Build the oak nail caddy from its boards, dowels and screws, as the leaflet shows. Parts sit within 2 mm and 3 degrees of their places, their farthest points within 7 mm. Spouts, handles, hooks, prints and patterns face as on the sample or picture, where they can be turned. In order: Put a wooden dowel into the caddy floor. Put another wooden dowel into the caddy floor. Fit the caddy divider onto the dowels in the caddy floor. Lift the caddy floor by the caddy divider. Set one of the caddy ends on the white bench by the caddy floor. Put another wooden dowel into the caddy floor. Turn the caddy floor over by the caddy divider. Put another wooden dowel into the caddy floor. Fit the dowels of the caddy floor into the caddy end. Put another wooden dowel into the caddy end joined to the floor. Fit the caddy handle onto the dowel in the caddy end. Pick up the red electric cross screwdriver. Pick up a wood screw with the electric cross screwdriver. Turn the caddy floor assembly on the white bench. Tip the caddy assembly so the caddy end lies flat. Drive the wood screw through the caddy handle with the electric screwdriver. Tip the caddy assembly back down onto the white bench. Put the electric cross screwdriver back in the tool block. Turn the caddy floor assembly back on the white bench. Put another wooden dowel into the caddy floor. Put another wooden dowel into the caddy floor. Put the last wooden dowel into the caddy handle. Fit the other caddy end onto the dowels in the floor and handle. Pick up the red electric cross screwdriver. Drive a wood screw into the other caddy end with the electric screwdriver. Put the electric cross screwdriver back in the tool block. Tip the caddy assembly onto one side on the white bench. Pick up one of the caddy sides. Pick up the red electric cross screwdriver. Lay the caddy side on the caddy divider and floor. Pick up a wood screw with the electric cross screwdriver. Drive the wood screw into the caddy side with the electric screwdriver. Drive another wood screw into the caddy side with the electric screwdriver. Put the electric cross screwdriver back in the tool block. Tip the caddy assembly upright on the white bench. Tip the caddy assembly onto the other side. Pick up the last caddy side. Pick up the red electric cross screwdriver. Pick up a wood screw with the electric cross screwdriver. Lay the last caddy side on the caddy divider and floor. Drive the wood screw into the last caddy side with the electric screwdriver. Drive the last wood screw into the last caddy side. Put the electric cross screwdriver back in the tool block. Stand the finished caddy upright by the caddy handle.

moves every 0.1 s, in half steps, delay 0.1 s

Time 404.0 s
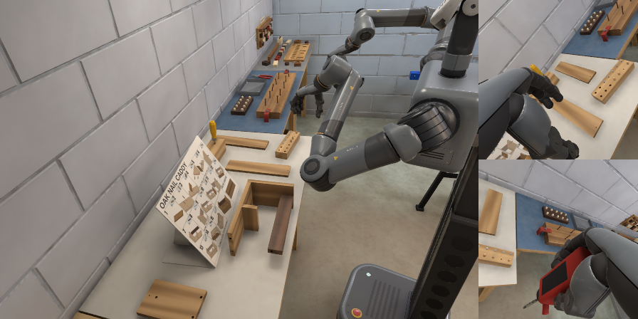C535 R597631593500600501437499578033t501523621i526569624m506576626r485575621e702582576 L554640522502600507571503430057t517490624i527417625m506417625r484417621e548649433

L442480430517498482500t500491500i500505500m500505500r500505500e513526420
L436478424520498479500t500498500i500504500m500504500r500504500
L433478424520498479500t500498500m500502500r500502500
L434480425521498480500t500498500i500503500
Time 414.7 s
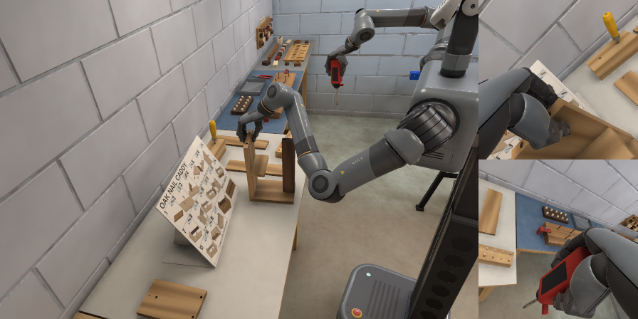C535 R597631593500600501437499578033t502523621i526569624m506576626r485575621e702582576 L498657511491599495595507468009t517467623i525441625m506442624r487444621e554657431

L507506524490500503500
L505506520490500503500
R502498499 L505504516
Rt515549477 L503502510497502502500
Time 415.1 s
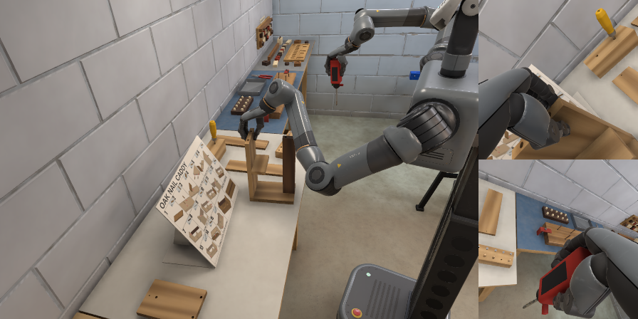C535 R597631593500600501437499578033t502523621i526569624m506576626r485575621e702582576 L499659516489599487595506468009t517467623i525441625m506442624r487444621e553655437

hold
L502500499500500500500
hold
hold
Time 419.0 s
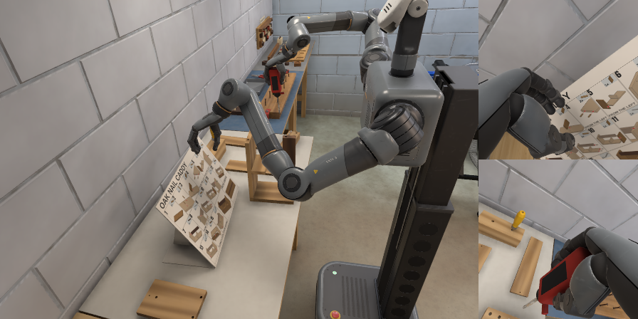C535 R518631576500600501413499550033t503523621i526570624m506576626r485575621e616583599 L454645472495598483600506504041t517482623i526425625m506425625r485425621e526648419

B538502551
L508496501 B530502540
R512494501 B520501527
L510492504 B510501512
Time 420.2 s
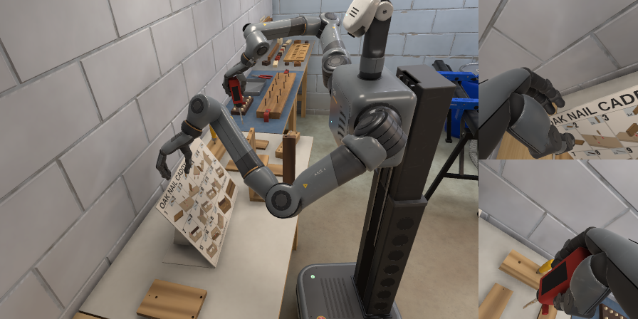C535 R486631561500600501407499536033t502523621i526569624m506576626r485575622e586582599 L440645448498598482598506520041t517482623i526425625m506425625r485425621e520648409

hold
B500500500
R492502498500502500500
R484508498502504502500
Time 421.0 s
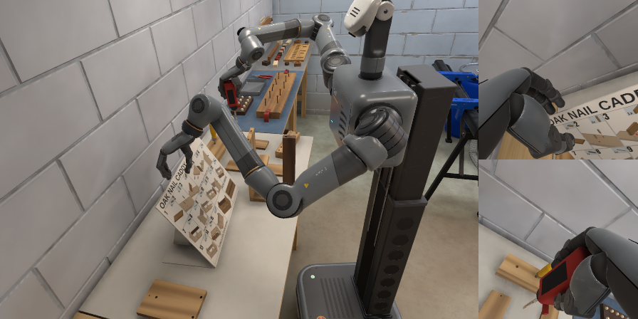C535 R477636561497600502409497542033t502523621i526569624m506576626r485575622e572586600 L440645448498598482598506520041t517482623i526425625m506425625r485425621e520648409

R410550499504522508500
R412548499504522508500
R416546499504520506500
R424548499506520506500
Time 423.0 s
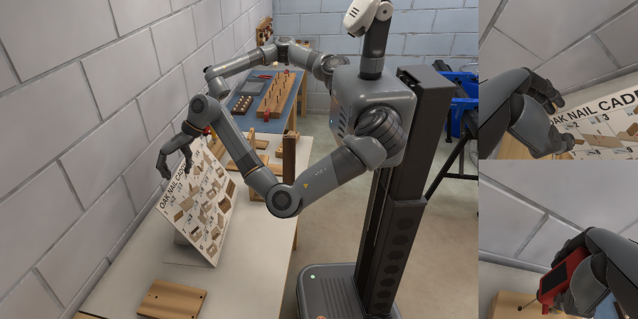C535 R445664562491599507424488564033t502523621i526569624m506576626r485575622e541601591 L440645448498598482598506520041t517482623i526425625m506425625r485425621e520648409

R500502502
R498508502498502502500
R498510500
R500512500
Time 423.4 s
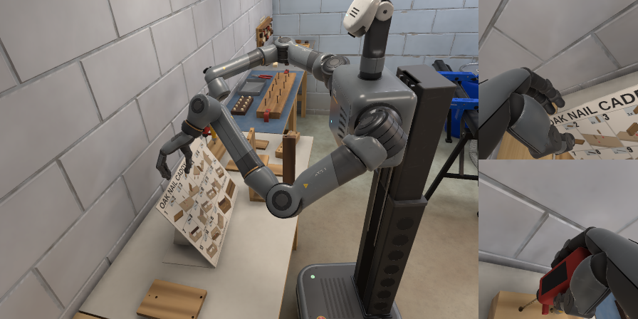C535 R444665562490599506425488565033t502523621i526569624m506576626r485575622e541601591 L440645448498598482598506520041t517482623i526425625m506425625r485425621e520648409

R502514498
R502518498
R500524500
R500530502
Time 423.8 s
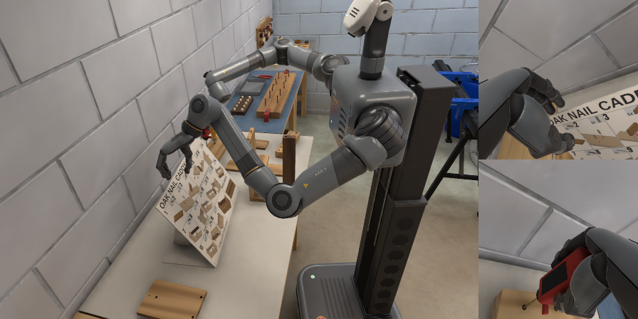C535 R444670562490599506425489565033t502523621i526569624m506576626r485575622e540603591 L440645448498598482598506520041t517482623i526425625m506425625r485425621e520648409

R500534500500500500500
R502536500
R502534500
R502526500
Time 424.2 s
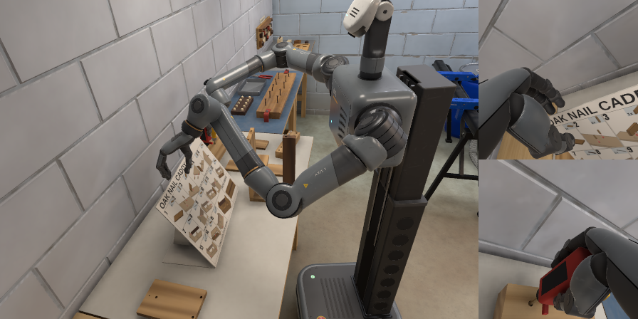C535 R444678562491599506425489565033t502523621i526569624m506576626r485575622e539606590 L440645448498598482598506520041t517482623i526425625m506425625r485425621e520648409

R500520500
R500512500
R500506500
hold
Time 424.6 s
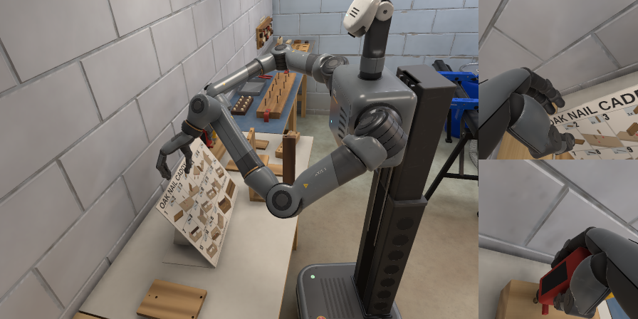C535 R444682562490599506425489565033t502523621i526569624m506576626r485575622e539608590 L440645448498598482598506520041t517482623i526425625m506425625r485425621e520648409

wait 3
R502500500t511539486i499485495m500481494r501494499
Rt503514498i500495499m500493499r500498500
Rt500499500i500501500m500501500r500501500
R500500500t500499500
Rt501499500i500502500m500502500r500502500
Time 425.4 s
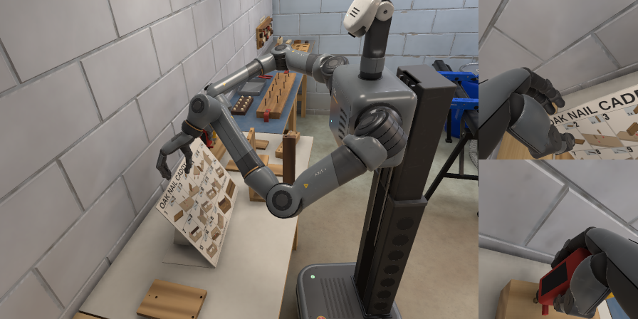C535 R444682562490599506425489565037t501520621i526570624m506577626r485575622e539608590 L440645448498598482598506520041t517482623i526425625m506425625r485425621e520648409

Rt500499500i500502500m500502500r500503500
Rt503495500i501506500m500505499r499506500
Rt510488501i501512501m500510499r499512499
Rt512485502i502517501m500515499r499516499
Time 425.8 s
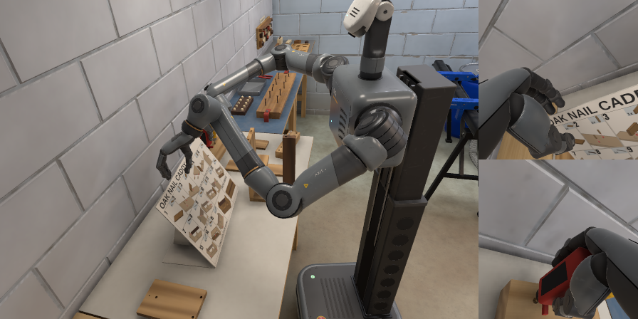C535 R444682562490599506425489565044t503517621i526575624m506581625r484580622e538608590 L440645448498598482598506520041t517482623i526425625m506425625r485425621e520648409

Rt510489501m500509499r499510499
Rt506495501i501505500m500502500r500503500
Rt504499501m500496500r500497500
hold
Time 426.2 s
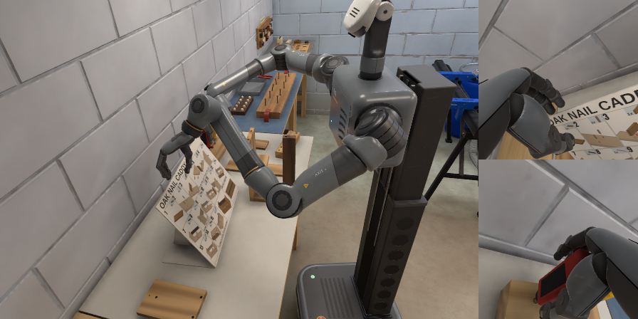C535 R444682562490599506425489565069t515505623i527589625m506591625r483591621e538608590 L440645448498598482598506520041t517482623i526425625m506425625r485425621e520648409

Rt501501500
Rt501501500r500499500
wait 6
R500498500
R502494500
R502484500
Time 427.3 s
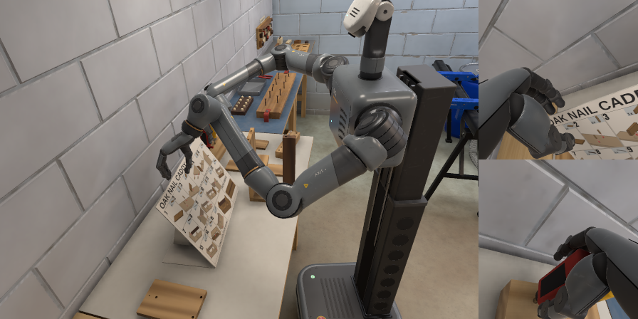C535 R444682562490599506425489565066t517505624i527588625m506589625r484589621e538608590 L440645448498598482598506520041t517482623i526425625m506425625r485425621e520648409

R502474498
R504458496
R506442496
R506426496
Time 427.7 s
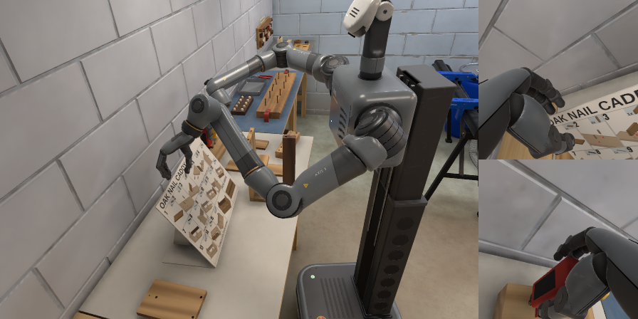C535 R445673561490599506425489565066t517505624i527588625m506589625r484589621e540604591 L440645448498598482598506520041t517482623i526425625m506425625r485425621e520648409

R506416496
R506406498
R504404496
R502410498
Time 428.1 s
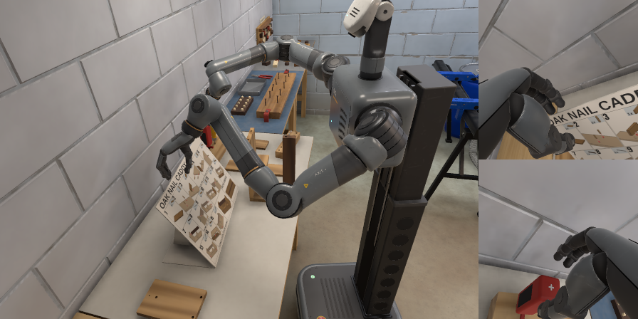C535 R446653561490599506425488565066t517505624i527588625m506588625r484589621e544597592 L440645448498598482598506520041t517482623i526425625m506425625r485425621e520648409

R500422500
R500444500
R500466500
R500486500
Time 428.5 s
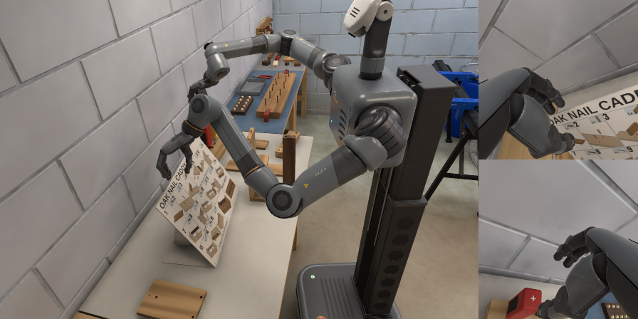C535 R447641561490599506425488565066t517505624i527588625m506588625r484589621e544594592 L440645448498598482598506520041t517482623i526425625m506425625r485425621e520648409

hold
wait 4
R498502500
hold
hold
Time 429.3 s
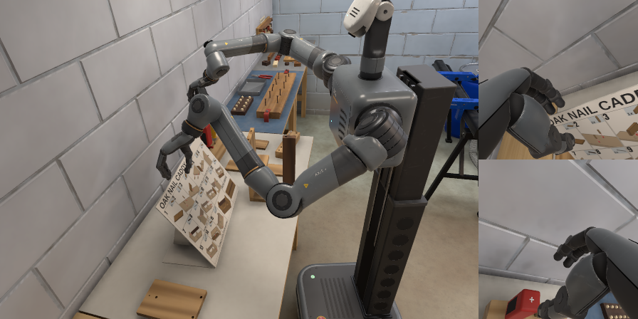C535 R446640561490599506425489565066t517505624i527588625m506588625r484589621e544594592 L440645448498598482598506520041t517482623i526425625m506425625r485425621e520648409

hold
B499500495
B495500482
B489500463
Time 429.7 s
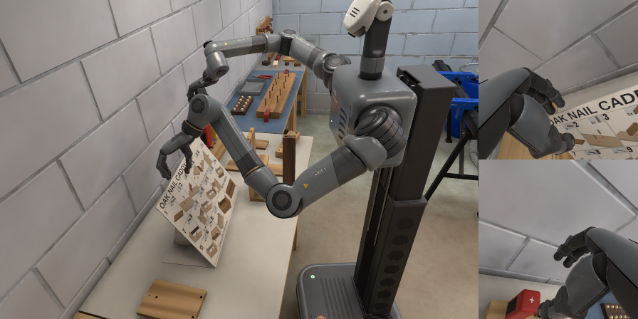C535 R447640561490599506425489566066t517505624i527588625m506588625r484589621e545594592 L440645448498598482598506520041t517482623i526425625m506425625r485425621e520648409

R506498506 L504496506 B484501447
R511496509 L509494509 B482501439
B482501440
B485501449
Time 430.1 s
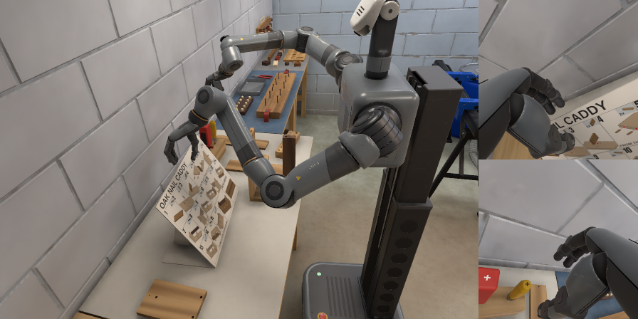C535 R470640586491599508437489577066t517505624i527588625m506588625r484589621e576594600 L445645476495598483600506503041t517482623i526425625m506425625r485425621e517648425

B489501463
B494500482
R492502494 L492504494
R493502496 L494502493
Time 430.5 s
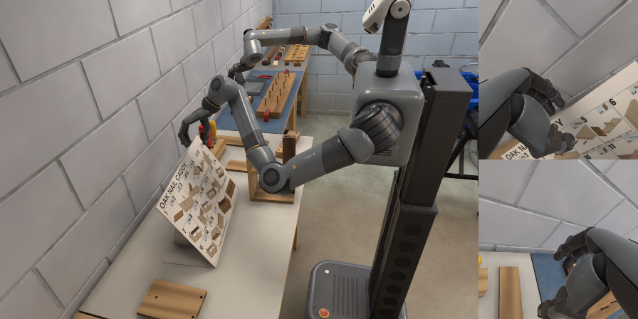C535 R486640598492599508445489583066t517505624i527588625m506588625r484589621e588594602 L450645491493598483600506494041t517482623i526425625m506425625r485425621e517648431

L497502497
hold
hold
hold
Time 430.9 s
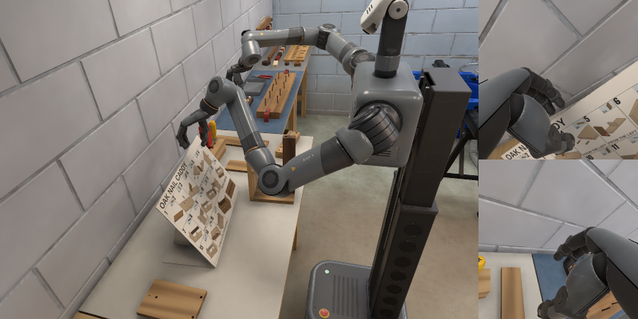C535 R484640596492599509444489582066t517505624i527588625m506588625r484589621e587594601 L449645489493598483600506494041t517482623i526425625m506425625r485425621e517648431

hold
hold
R499500498
R500500500
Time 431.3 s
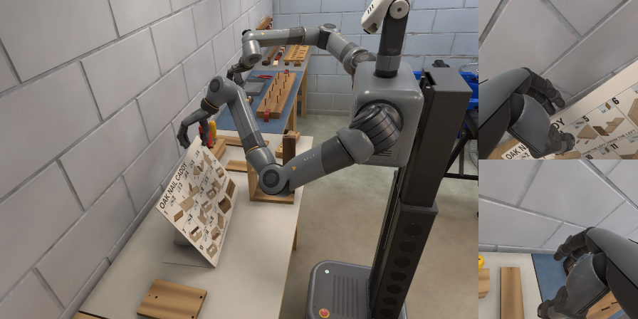C535 R485640597492599509445489582066t517505624i527588625m506588625r484589621e587594601 L449645489493598483600506494041t517482623i526425625m506425625r485425621e517648431

Rt500499500i500501500m500498500
Rt500495500i501505501m500484495r501491499
Rt500489500i501512500m500469481r502473490
Rt500484499i501514499m500460460r503457468
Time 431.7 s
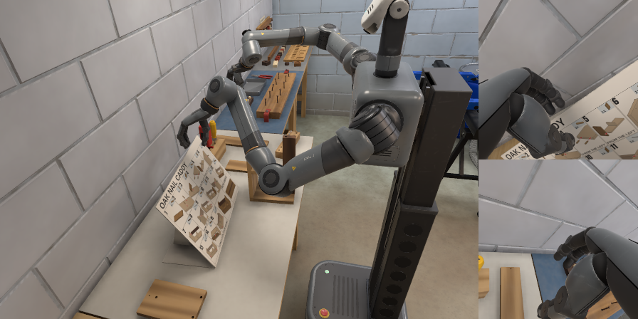C535 R485640597492599509445489582066t517503624i528592625m506579622r484583620e587594601 L450645489493598483600506494041t517482623i526425625m506425625r485425621e517648431

Rt500487498i501511498m500472457r503462455
Rt500492498m500487471r501479461
Rr500494479
Rm500499496r500499492
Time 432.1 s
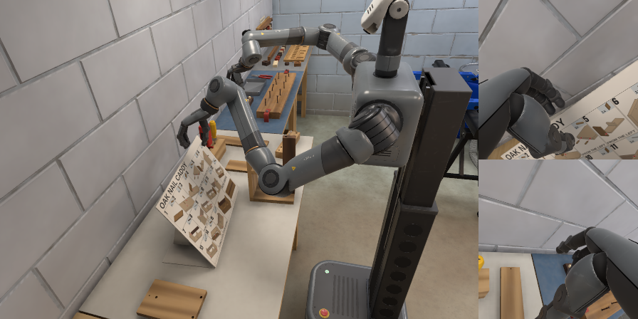C535 R485640597492599509445489582070t517488622i529605624m506544577r487540574e587594601 L449645489493598483600506494041t517482623i526425625m506425625r485425621e517648431

Ri500499501m500500498r500500495
R504502501500502500500t500506502i499489502
R511508501500506500500t500511502i498484500
R524518504498512501500t500512501i499490500
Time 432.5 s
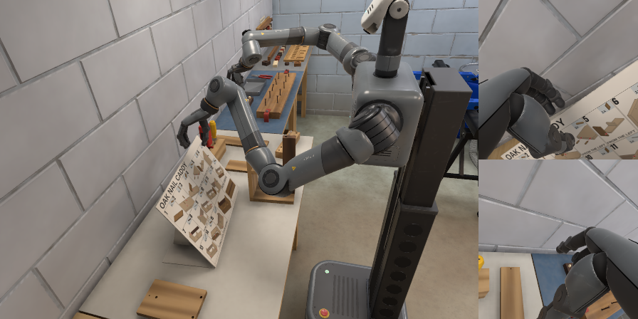C535 R485640597492599509446489583065t517489623i528598626m506544575r487540568e588594602 L449645489493598483600506494041t517482623i526425625m506425625r485425621e517648431

R538530508498518501500t500511500i499495498
R551542510498524499500t500510495i500495492
R559548510498530499500t500512487i499488485
R562550512498532499500t500512485i499489485
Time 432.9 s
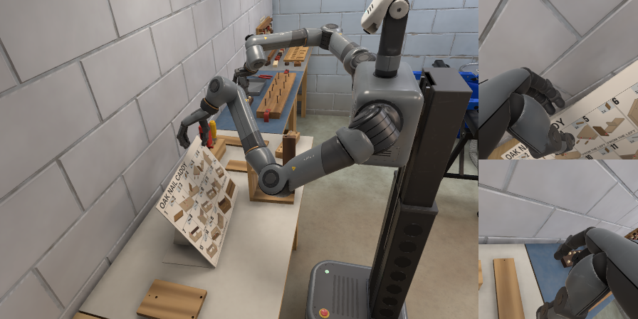C535 R493647598493599508456490589046t517503623i527588624m506544575r487540567e591595603 L449645489493598483600506494041t517482623i526425625m506425625r485425621e517648431

R562552512498532499500t500510488i499490491
R562552514498532499500t500510494i499490497
R563552511498532499500t500510498i499489499
R563552511496532499500t500512500i499489500
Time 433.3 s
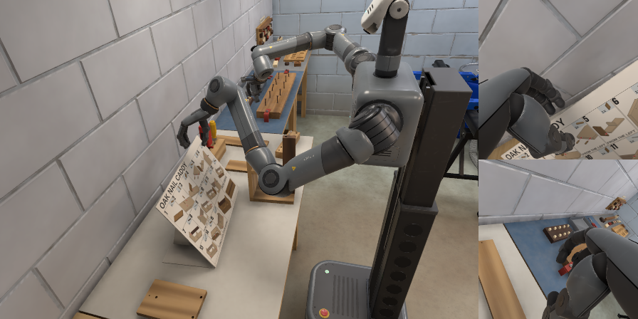C535 R508659601496600507482492598022t517519608i526571609m506544575r487540567e597596604 L449645489493598483600506494041t517482623i526425625m506425625r485425621e517648431

R562552512496532499500i499495500
R562550514498532499500t500506500i499496500
R562550514498532499500t501497499i500496498r500500499
R562552512498532499500t502507496i499486493m500500497r500500497
